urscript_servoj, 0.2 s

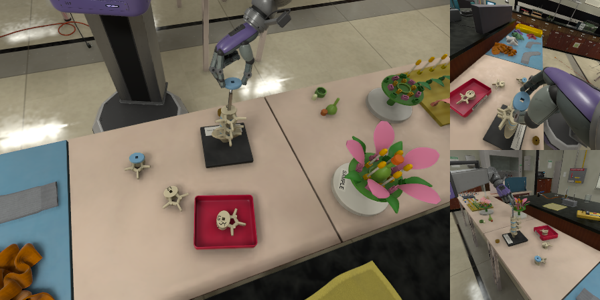R joints -59 94 234 -42 -107 138, 533 520 1080, 40 8 -91, 18 -98 0, 42, tips 15 16 122, 24 73 123, 7 73 123, -8 29 64, -17 31 56. Torso joints 705. Base. Camera 1023 482 1551, -51 4 -86, -1 100 6
servoj([-1.0258, 1.6474, 0.234, -0.7329, -1.8597, 2.4136])
rq_move(140)
set_thumb([0.015, 0.016, 0.122])
set_index([0.024, 0.073, 0.123])
set_middle([0.007, 0.073, 0.123])
set_ring([-0.008, 0.029, 0.064])
set_little([-0.017, 0.031, 0.056])
set_torso([0.705])
set_base([0.000, 0.000, 0.0000])

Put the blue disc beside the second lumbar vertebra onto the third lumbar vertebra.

servoj([-1.0172, 1.6516, 0.231, -0.7078, -1.8496, 2.3783])
rq_move(181)
set_thumb([0.015, 0.028, 0.120])
set_index([0.023, 0.066, 0.122])
set_middle([0.007, 0.064, 0.121])
set_ring([-0.009, 0.029, 0.063])
set_little([-0.017, 0.031, 0.057])
